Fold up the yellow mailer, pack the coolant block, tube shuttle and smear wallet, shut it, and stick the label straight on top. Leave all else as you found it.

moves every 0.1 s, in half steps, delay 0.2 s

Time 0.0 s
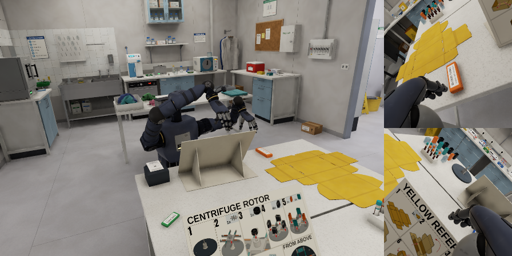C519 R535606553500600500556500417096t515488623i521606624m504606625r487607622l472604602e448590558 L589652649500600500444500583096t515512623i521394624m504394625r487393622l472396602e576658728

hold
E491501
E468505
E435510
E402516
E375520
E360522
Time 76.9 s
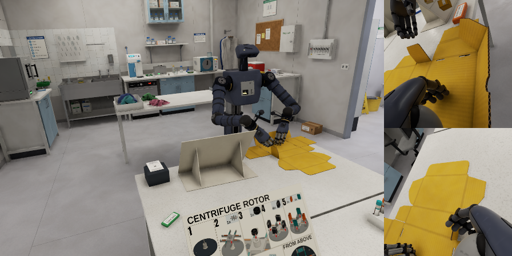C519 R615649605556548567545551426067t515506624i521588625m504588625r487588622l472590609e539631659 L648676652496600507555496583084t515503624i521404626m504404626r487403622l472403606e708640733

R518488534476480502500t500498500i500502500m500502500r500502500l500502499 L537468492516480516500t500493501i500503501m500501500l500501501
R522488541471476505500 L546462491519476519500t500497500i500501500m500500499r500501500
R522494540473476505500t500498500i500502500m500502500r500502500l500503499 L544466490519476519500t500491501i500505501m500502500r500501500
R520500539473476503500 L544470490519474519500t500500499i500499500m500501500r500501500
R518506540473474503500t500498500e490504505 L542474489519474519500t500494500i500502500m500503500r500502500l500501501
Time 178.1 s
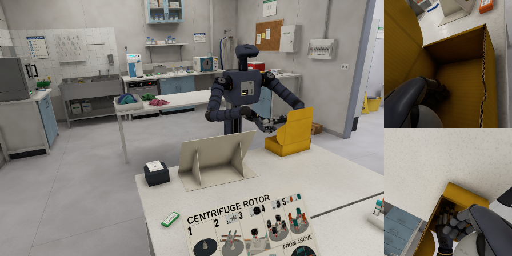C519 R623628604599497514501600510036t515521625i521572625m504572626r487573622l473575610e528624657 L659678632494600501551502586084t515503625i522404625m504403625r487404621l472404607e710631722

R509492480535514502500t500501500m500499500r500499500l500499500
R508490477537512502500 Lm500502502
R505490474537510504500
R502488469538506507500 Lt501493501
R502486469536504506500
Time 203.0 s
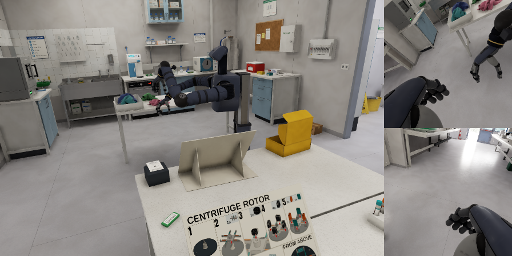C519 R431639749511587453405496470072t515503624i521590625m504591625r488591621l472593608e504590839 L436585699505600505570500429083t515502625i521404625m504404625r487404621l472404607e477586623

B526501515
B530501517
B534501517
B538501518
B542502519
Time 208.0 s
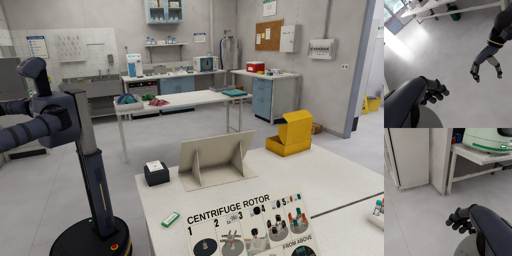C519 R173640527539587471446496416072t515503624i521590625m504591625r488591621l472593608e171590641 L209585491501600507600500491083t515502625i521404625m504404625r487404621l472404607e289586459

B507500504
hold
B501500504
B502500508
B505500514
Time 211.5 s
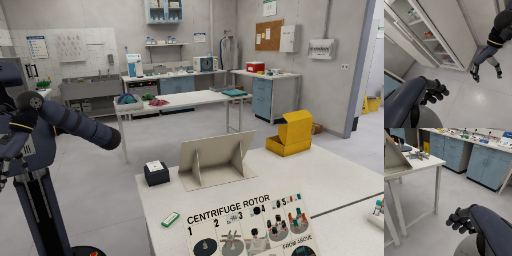C519 R326639371536587533573496432072t515503624i521590625m504591625r488591621l472593608e208590394 L367585400493600502527500596083t515502625i521404625m504404625r487404621l472404607e411586472

B534503581
B533503579
B532503576
B531503573
B530503570
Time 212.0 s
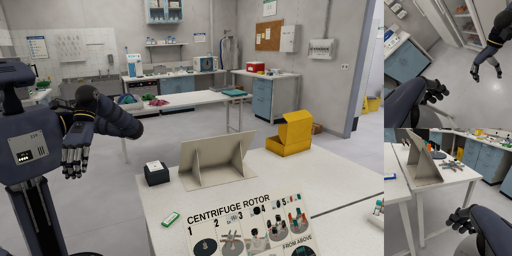C519 R378640375524587542590496457072t515503624i521590625m504591625r488591621l472593608e260590360 L409585415493600500496500600083t515502625i521404625m504404625r487404621l472404607e429586496

B528503566
B527503562
B526502558
B524502554
R497500499 L497500499 B523502551
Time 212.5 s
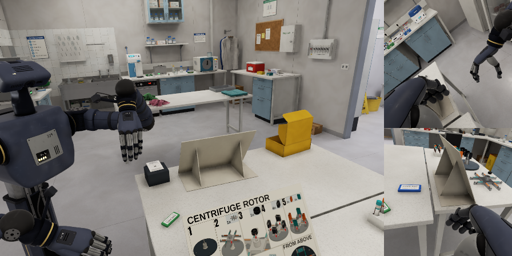C519 R424639393511587547599496485072t515503624i521590625m504591625r488591621l472593608e321590344 L442585440493600498468500595083t515502625i521404625m504404625r487404621l472404607e438586526

B521502548
B519502543
B517502539
B516501535
B514501530
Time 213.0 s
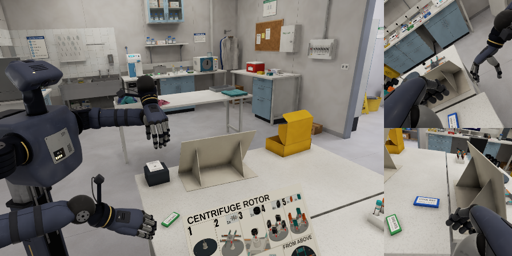C519 R450640411502587549600496504072t515503624i521590625m504591625r488591621l472593608e358590344 L459585461494600496451500587083t515502625i521404625m504404625r487404621l472404607e439586545

B512501527
R498498498 L498498498 B510501523
B508501519
R498498498 L498498498 B505501514
B503501510
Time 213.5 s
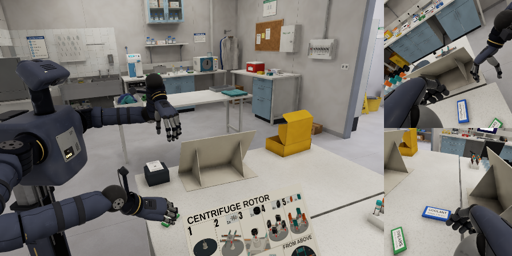C519 R462640421497587549599496513072t515503624i521590625m504591625r488591621l472593608e375590346 L467585472494600496443500582083t515502625i521404625m504404625r487404621l472404607e439586553

B502501506
hold
hold
hold
L486542501500494498500t500499500i500503500m500502500r500502500l500501500 B500500500
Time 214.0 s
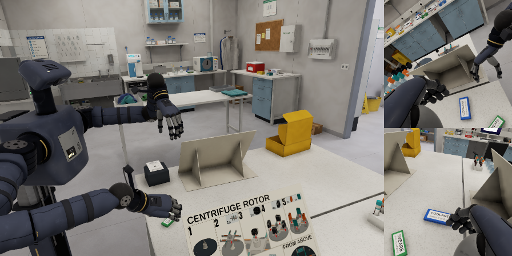C519 R465639424496587549599496515072t515503624i521590625m504591625r488591621l472593608e380590347 L468585474494600496441500581083t515502625i521404625m504404625r487404621l472404607e438586556

L474586502502488498500t500497500r500505500l500503501
L468606504502486498500t501487501i500508501m500504500
R504502504498500500500 L468602504502486498500t500496499i500505500m500505500r500505500l499501501
R527518518490498499500 L468602504502486498500t500498499m500505500
R554538537482496497500 L468600502500486496500t500499500i500502500m500502500r500505500l499502500
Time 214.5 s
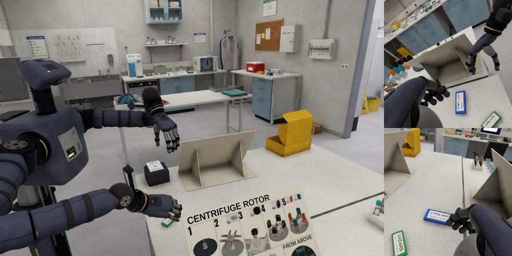C519 R465640424496587548599496515072t515503624i521590625m504591625r488591621l472593608e380590347 L463602474497600496435501576071t515495625i521410626m504408625r487408621l473410609e436596560

R573548549476496496500 L470600504500486496500t500486500i500508500m500505500
R580552553472496494500 L470602504502486498500t500495500i500505500m500505500r500505500l500504500
R579554551472496494500 L470602504502486498500t500498500m500505500
R575556551472496494500 L466602502502486498500t500496500i500504500r500505500l500504500
R573552549472496494500e581514581 L466604502502486498500t501485499i500509500m500503500
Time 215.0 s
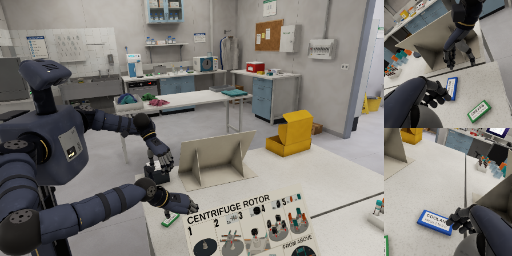C519 R483652435498596528598496520072t515503624i521590625m504591625r488591621l472593608e403596360 L454632475500600497424502565056t515488624i521417625m504416625r487416621l472414609e427615567

R575548551472496496500e578508589 L470598504502486496500t500499500i500501500m500501500l500502500
R577544551472496496500 L480566503i500499500m500503500
R571544550474496494500 L490532501500496500500i500497500
R546528531482496495500 L496508500500498500500
L498502498
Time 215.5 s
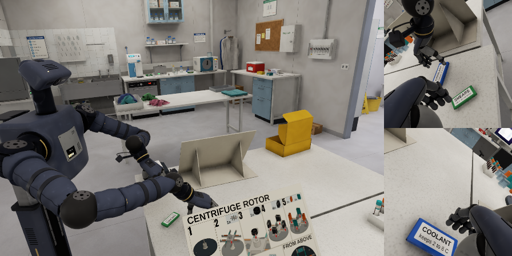C519 R503665448501600504597498525072t515503624i521590625m504591625r488591621l472593608e422600385 L448652476502600498419503558050t515485625i521421625m504419625r487419621l473417609e420626569

hold
hold
hold
hold
R502502502 L502498502
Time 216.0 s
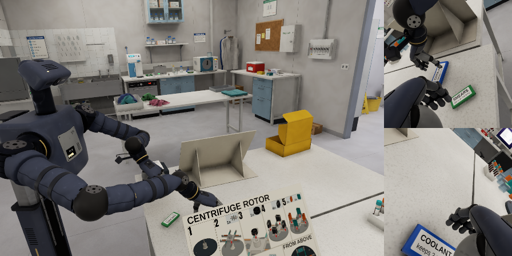C519 R505667449502600501597498526072t515503624i521590625m504591625r488591621l472593608e424600388 L447652475503600499418503558051t515486625i521420625m504420625r487419621l473417609e420626569

hold
hold
hold
R500518498500498500500
R500534498500496498500
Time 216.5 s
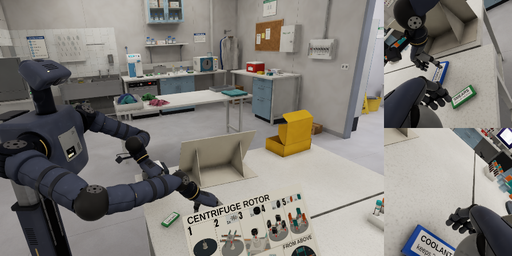C519 R505667449502600501597498526072t515503624i521590625m504591625r488591621l472593608e424601388 L448652476503600499418503558051t515486625i521420625m504420625r487419621l473417609e420626569

R500540498
R500536498
R500534500
R500528502m500499500
R500520502
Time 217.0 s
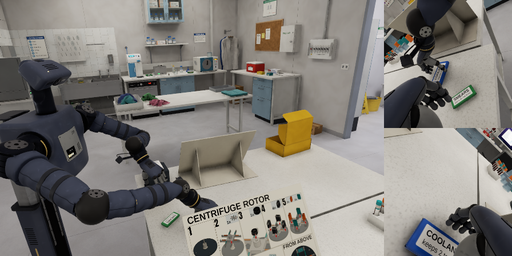C519 R505676449502600501596497528072t515503624i521590625m504591625r488591621l472593608e423606390 L448652476503600499418503558051t515486625i521420625m504420625r487419621l473417609e420626569

R500512498
R500506498
hold
hold
Rt500502500i500499500r500498500l500498501
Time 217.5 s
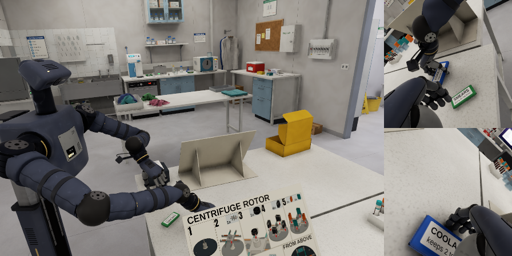C519 R505679449502600501596497528072t515503624i521590625m504590625r488591621l472593608e423607391 L448652476503600498418503558051t515486625i521420625m504420625r487419621l473417609e420626569

Ri500498500m500498500
Rt500505500i500495500m500496500r500496500l500497501
Rt500506500i500497500m500499500l500497501
Rt501513500i500495500m500498500
Rt501521499i500491500m500495500r500499500
R500502500500500500500t501517500i500493500r500496500l500497500
Rt501515499i500492500m500495500r500493500l500493500
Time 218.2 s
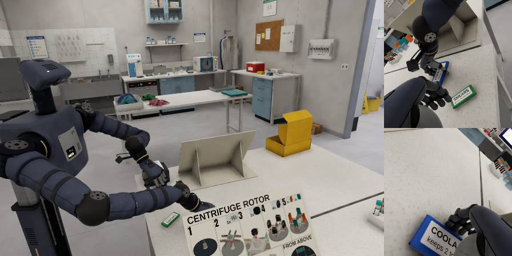C519 R505679449502600501596498528061t515510624i521584625m504587625r488587621l472588609e423607391 L448652476503600498418503558051t515486625i521420625m504420625r487419621l473417609e420626569

Rt500496500i500499500m500498500r500498500l500500499
Rt500502500i499498500m500499500l500499499
Rt500511499i499495500m500498500r500499500l500497500
Rt501520497i500491499m500496499r500498500
Rt501522496i500489499r500497500
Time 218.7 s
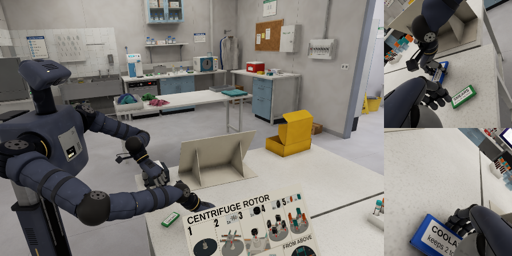C519 R505679449502600501596498528055t515513624i521583625m504583625r488583621l472584609e423607391 L448652476503600498418503558051t515486625i521420625m504420625r487419621l473417609e420626569

Rm500495499l500498500
Ri500488499
Rm501494499
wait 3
R502494500e502490498
R502482500
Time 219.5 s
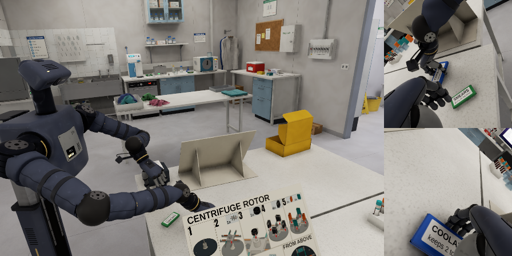C519 R505679449502600501596498528053t515515624i521583625m504583625r488583622l472579609e423607391 L448652476503600498418503558051t515486625i521420625m504420625r487419621l473417609e420626569

R502468500
R492462499500502500500
R465456490500508500500
R435454482502516500500
R418454475502522500500
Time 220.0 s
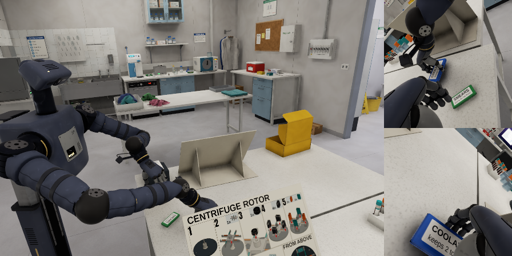C519 R503671448502600500597498525053t515515624i521583625m504583625r488583622l472579609e422603386 L448652476502600498418503558051t515486625i521420625m504420625r487419621l473417609e420626569

R414452475502522500500e464482440
R414452477500520500500e467476446
R414452477500518502500e465478450
R412454477502516502500e461484452
R412454475502516502500e461484456 L502502498
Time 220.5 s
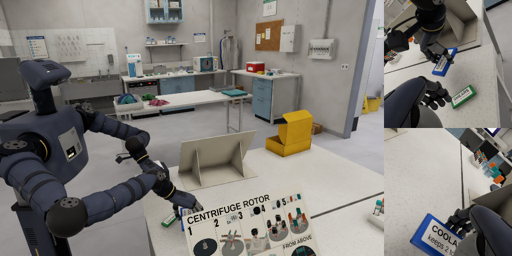C519 R483660442503600501600497509053t515515624i521583625m504583625r488583622l472579609e415599373 L448652476502600498418503558051t515486625i521420625m504420625r487419621l473417609e420626569

R410456476502518502500e463482460 L517522487
R412454477502518502500e466480466 L534542472
R415454479500520502500e472480474 L546560465498500500500
R417454481498524502500 L550566461
R425458485496524502500 L555552454
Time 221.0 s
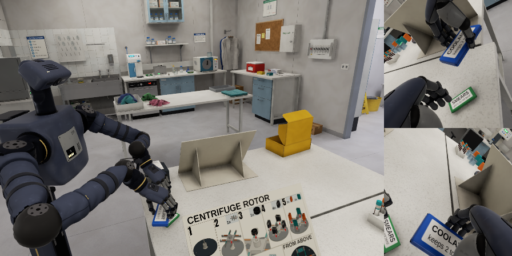C519 R460648436504600503600497492053t515515624i521583625m504583625r488583622l472579609e404595361 L453658472502600499418503558051t515486625i521420625m504420625r487419621l473417609e420628566

R439464488494520504500 L557526450e521496447
R466478494494512504500 L538508468500500498500
R488492499 L513502489
L502500500
R498500502500500500500 L500498502500500500500
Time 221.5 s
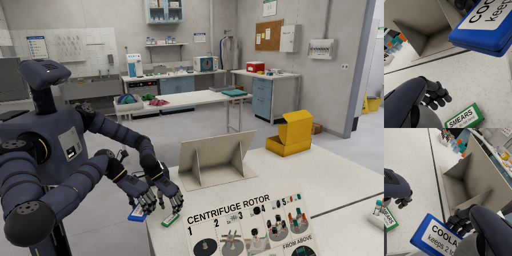C519 R445639432503600499597497476053t515515624i521583625m504583625r488583622l472579609e402591359 L465667462502600498419503558051t515486625i521420625m504420625r487419621l473417609e423629555

hold
hold
Rt502521497m499495500
hold
hold
